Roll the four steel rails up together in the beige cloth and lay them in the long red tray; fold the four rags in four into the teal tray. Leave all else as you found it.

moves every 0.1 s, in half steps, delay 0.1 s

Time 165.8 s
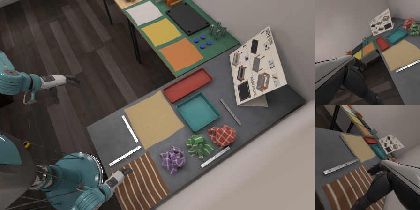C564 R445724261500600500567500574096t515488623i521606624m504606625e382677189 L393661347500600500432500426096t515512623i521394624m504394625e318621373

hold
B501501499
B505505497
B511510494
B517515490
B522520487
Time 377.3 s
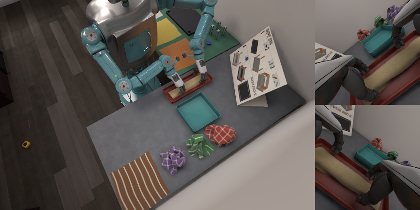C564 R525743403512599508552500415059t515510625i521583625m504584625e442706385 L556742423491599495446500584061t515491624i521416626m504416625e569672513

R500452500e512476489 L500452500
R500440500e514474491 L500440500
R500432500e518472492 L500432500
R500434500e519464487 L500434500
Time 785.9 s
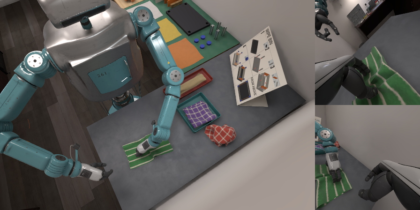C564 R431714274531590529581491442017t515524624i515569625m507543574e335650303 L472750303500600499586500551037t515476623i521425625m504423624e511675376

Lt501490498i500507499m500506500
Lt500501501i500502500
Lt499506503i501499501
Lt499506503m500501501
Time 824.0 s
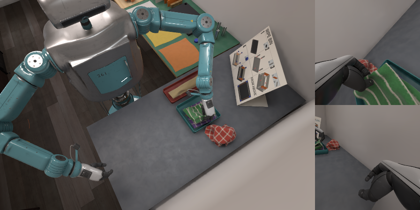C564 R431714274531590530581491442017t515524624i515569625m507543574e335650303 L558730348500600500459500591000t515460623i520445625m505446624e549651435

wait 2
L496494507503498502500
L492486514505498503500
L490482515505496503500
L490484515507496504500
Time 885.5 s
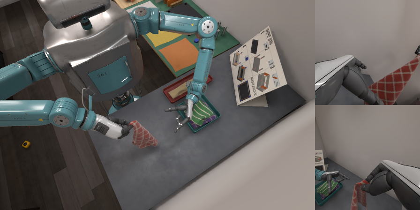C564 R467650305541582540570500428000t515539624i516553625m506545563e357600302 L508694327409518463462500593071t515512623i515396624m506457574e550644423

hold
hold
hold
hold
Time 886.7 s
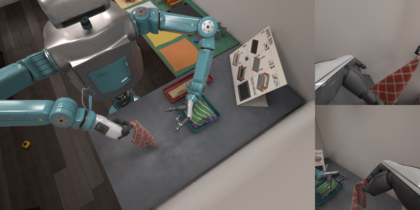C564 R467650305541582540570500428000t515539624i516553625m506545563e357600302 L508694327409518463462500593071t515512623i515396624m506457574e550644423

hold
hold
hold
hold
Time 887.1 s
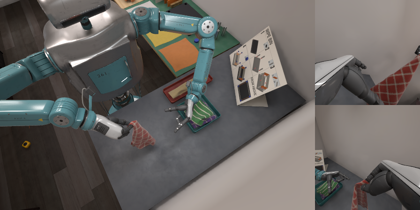C564 R467650305541582540570500428000t515539624i516553625m506545563e357600302 L508694327409518463462500593071t515512623i515396624m506457574e550644423

hold
hold
hold
hold
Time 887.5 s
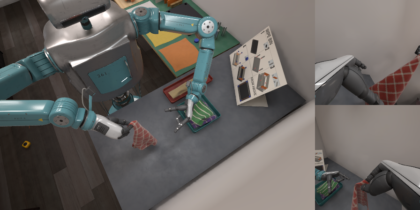C564 R467650305541582540570500428000t515539624i516553625m506545563e357600302 L508694327409518463462500593071t515512623i515396624m506457574e550644423

hold
hold
hold
hold
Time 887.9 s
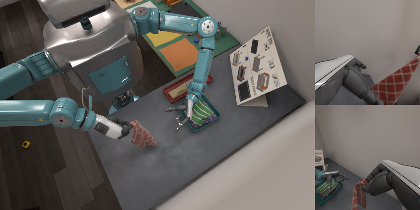C564 R467650305541582540570500428000t515539624i516553625m506545563e357600302 L508694327409518463462500593071t515512623i515396624m506457574e550644423

hold
hold
hold
hold
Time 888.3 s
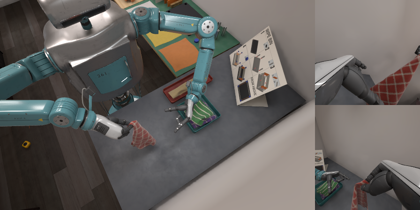C564 R467650305541582540570500428000t515539624i516553625m506545563e357600302 L508694327409518463462500593071t515512623i515396624m506457574e550644423

hold
hold
hold
hold
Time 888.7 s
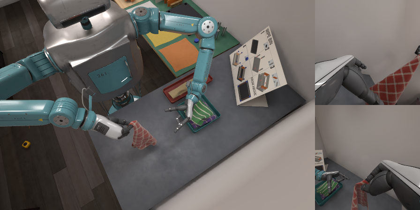C564 R467650305541582540570500428000t515539624i516553625m506545563e357600302 L508694327409518463462500593071t515512623i515396624m506457574e550644423

hold
hold
hold
hold
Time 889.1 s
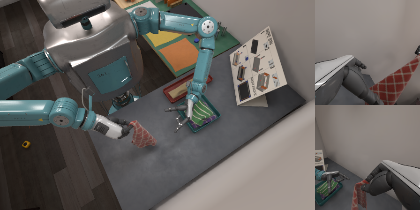C564 R467650305541582540570500428000t515539624i516553625m506545563e357600302 L508694327409518463462500593071t515512623i515396624m506457574e550644423

hold
hold
hold
hold
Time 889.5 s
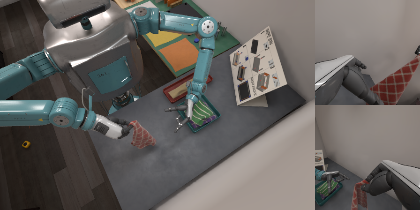C564 R467650305541582540570500428000t515539624i516553625m506545563e357600302 L508694327409518463462500593071t515512623i515396624m506457574e550644423

hold
hold
hold
hold
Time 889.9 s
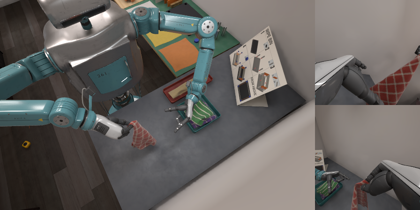C564 R467650305541582540570500428000t515539624i516553625m506545563e357600302 L508694327409518463462500593071t515512623i515396624m506457574e550644423

hold
hold
hold
hold
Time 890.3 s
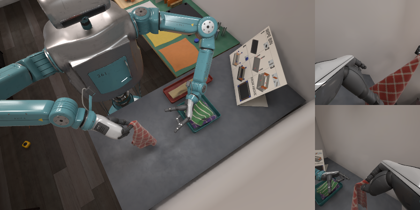C564 R467650305541582540570500428000t515539624i516553625m506545563e357600302 L508694327409518463462500593071t515512623i515396624m506457574e550644423

hold
hold
hold
hold
hold
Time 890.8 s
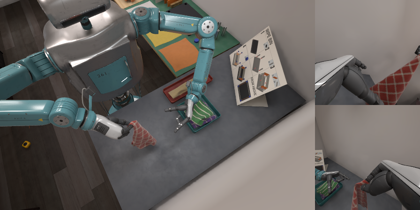C564 R467650305541582540570500428000t515539624i516553625m506545563e357600302 L508694327409518463462500593071t515512623i515396624m506457574e550644423

hold
hold
hold
hold
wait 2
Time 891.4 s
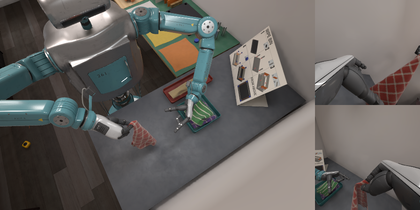C564 R467650305541582540570500428000t515539624i516553625m506545563e357600302 L508694327409518463462500593071t515512623i515396624m506457574e550644423

hold
hold
hold
hold
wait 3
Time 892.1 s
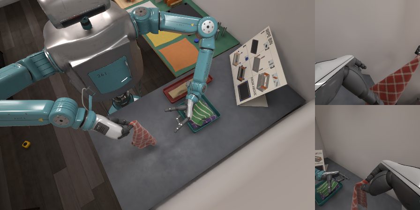C564 R467650305541582540570500428000t515539624i516553625m506545563e357600302 L508694327409518463462500593071t515512623i515396624m506457574e550644423

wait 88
R502498497500510500500 L493502500499494502500t500498500i500501500
R504498493501520498500 L486504500498488503500t500496501i500503501
R505498496500522500500 L483506501498486503500
R503498495500522500500 L483506501497486501500t500496501i500501500
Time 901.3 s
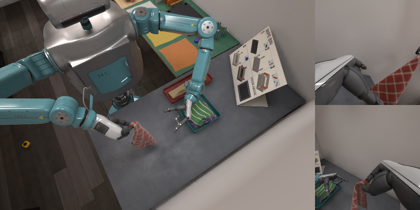C564 R468650304545581536563500422000t515539624i516553625m506545563e359597303 L506694327411516458457500590066t515509624i515400625m506457574e550648426

R504498493500524500500 L483506501497484501500t500494501i500502500
R504498493500524500500 L483506501499486502500t500490502i500507502m500500498
R503498495500522500500 L485506502499486502500t500497500i500500499m500500499
R504498493500522500500e516484508 L485504502499486502500t500497500m500500501
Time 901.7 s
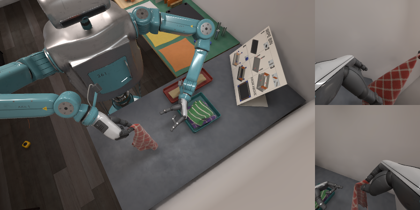C564 R469649303550582528549500413000t515539624i516553625m506545563e361595304 L503695326416515449448501585056t515502625i515406627m506457574e548654430

R504498493500522500500 L483504501499486502500i499498498m500500501
R506500494497522501500 L483506501497486501500t500498499i500502499
R505500496498524499500 L481506500497486501500t500497500i500505500
R503498495500524500500 L481506500499486502500t500495500i500506501m500500499
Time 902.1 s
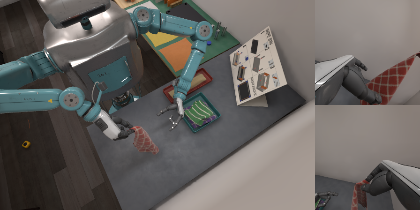C564 R470649301554582519534499406000t515539624i516553625m506545563e366592305 L500696326421513440439501579054t515500625i515406625m506457574e547659432

R504498493500522500500 L484504499499486502500t500499500i500502500m500499500
R504498493500522500500 L484506499499486502500t500498500i500503500m500499500
R506500494500524500500e528482513 L483506501497486501500t500491500i500510500m500500498
R506498494500524500500 L483508501497486501500t500496500i500503500m500501500
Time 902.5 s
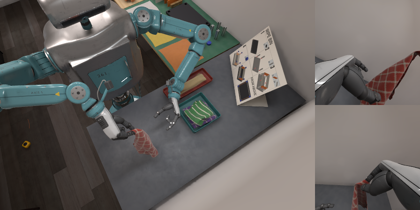C564 R471649299557581510517500401000t515539624i516553625m506545563e371589307 L496697326428512432431501573049t515497625i515410626m506456574e546662430

R506498494500522500500 L483506501499486502500t500497500i500503500
R504498493500522500500 L481506500499486502500t500499500i500502500m500500501
R504500493500522500500 L482504498499486502500t501490499i501511499m500500498
R505498496499522502500 L484506499499486502500t500497500i500503500m500500501
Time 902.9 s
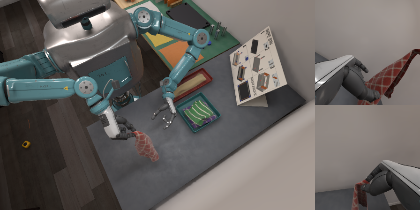C564 R472648298558581500500500400000t515539624i516553625m506545563e377587309 L493698326436510424424501565040t515492625i515416626m506457574e544667428

R505498496500524500500 L483506501499486502500t500497500i500502500m500500501
R506498494500524500500 L481504500497486501500t500497500i500505500m500500501
R506500494500522500500e534488517 L481506500497486501500t501488499i501514498m500500497
R506500494500522500500 L482506498499486502500t500497500i500504500m500499500
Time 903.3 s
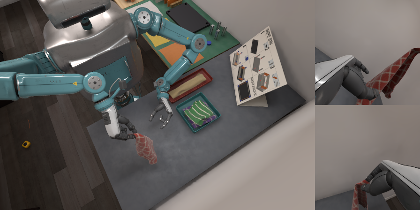C564 R473648296557582490483500401000t515539624i516553625m506545563e384585312 L489700326444509418418501557031t515486624i516423625m506457574e541672424

R506498494500522500500 L484504499499486502500t500498500i500502500m500500501
R506498494500522500500 L484504499499486502500t500495499i500505499m500500499
R506498494500524500500 L481506500499486502500t499499500i499500500m500500501
R506498494500524500500e533508504 L481506500497486501500t500497500i500502500
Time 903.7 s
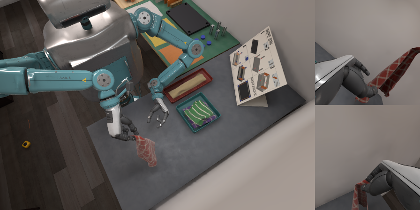C564 R474648295555582481467500406000t515539624i516553625m506545563e391584315 L486701325453508412412501548020t516479624i516431625m506457573e537678421

R506498494500522500500e529518495 L483506501497486501500t500491499i500508499m500500499
R507500493500522500500e530524490 L482506498499486502500t500496500i500503500m500500501
R507500493500522500500e532526490 L482506498499486502500t500499500i500499500
R506498494500522500500e529524492 L484506499499488502500t500496500i500503500m500500501
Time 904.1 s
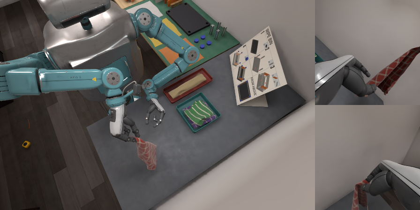C564 R475647293551582472451500413000t515539624i516553625m506545563e397589313 L483702325462506408408500538013t516474624i516435625m506457573e532684417

R504500498500514500500e519516496 L490502501t500500501i500499501
L496500500500498500500t500497500i500503500
Lt499501500i499498500
R500500500
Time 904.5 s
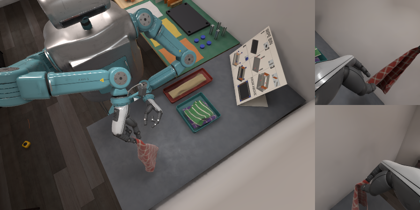C564 R476647292548582468444500417000t515539624i516553625m506545563e400591312 L481702325466506406406500534013t516473624i516434625m506457574e530686416

hold
Lt500501500
hold
hold
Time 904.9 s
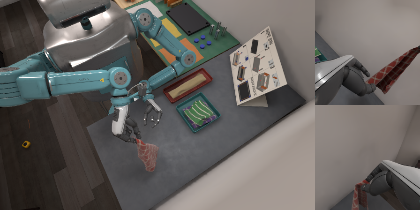C564 R476647292548582468444500417000t515539624i516553625m506545563e400591312 L481702325466506406406500534014t515473624i515433625m506457574e530686416

hold
hold
hold
hold
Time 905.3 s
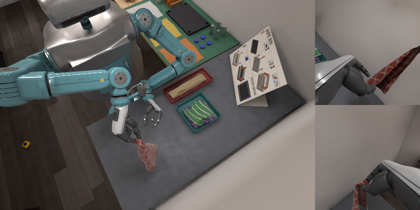C564 R476647292548582468444500417000t515539624i516553625m506545563e400591312 L481702325466506406406500534014t515474624i515433625m506457574e530686416

hold
hold
hold
hold
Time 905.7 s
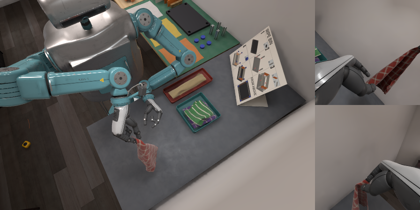C564 R476647292548582468444500417000t515539624i516553625m506545563e400591312 L481702325466506406406500534014t515474624i515433625m506457574e530686416

hold
hold
hold
hold
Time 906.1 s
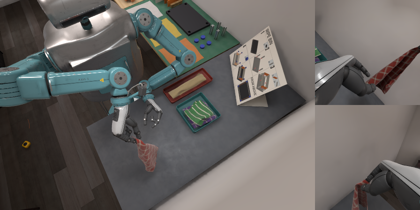C564 R476647292548582468444500417000t515539624i516553625m506545563e400591312 L481702325466506406406500534014t515474624i515433625m506457574e530686416

hold
hold
hold
hold
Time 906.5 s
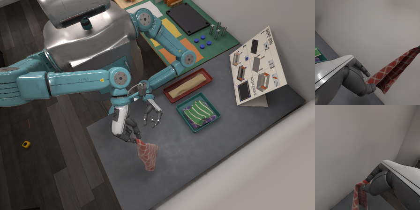C564 R476647292548582468444500417000t515539624i516553625m506545563e400591312 L481702325466506406406500534014t515474624i515433625m506457574e530686416

hold
hold
hold
hold
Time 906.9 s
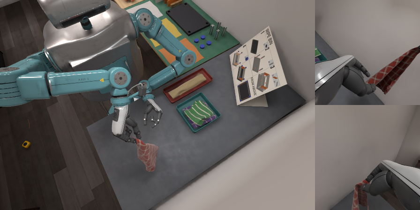C564 R476647292548582468444500417000t515539624i516553625m506545563e400591312 L481702325466506406406500534014t515474624i515433625m506457574e530686416

hold
hold
hold
hold
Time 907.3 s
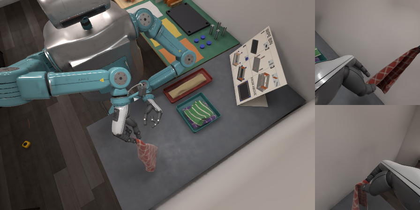C564 R476647292548582468444500417000t515539624i516553625m506545563e400591312 L481702325466506406406500534014t515474624i515433625m506457574e530686416

hold
hold
L493504481500498500500i500499500
L487508464500496500500t501496500i501503500
L484510454500496500500t500499500i500501500e474512458
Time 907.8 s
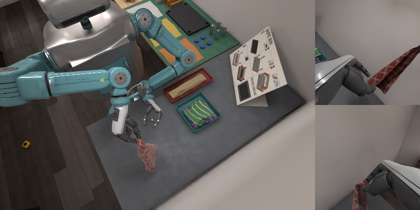C564 R476647292548582468444500417000t515539624i516553625m506545563e400591312 L481703324466506406406500534014t515474624i515433625m506457574e529686415

L484508454500496500500t500496500i500503500e474510458
L484508457500496500500t500501500i499500500e473510460
L484508457500496500500t500497500i500502500
L485506455500496500500t500501500i500500501
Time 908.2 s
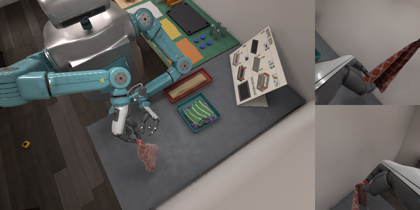C564 R476647292548582468444500417000t515540624i516553625m506545563e400591312 L477705313470505405405500530010t515471624i515435625m506457574e522690404

L484506454
L485504455
L486502454
L486500454i500500499
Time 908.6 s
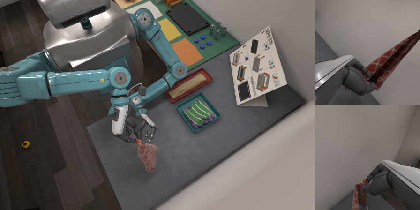C564 R476647292548582468444500417000t515540624i516553625m506545563e400591312 L474706303471505404404500529011t515471624i515435626m506457574e516691398

L487500457
L493500474
hold
hold
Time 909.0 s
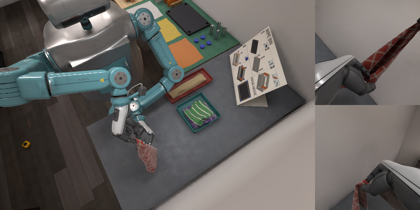C564 R476647292548582468444500417000t515540624i516553625m506545563e400591312 L471706296471505404404500529011t515472624i515435625m506457574e513691394

hold
hold
hold
hold
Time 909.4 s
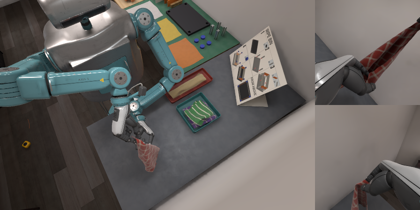C564 R476647292548582468444500417000t515540624i516553625m506545563e400591312 L472706296471505404404500529011t515472624i515435625m506457574e513691394

hold
hold
hold
hold
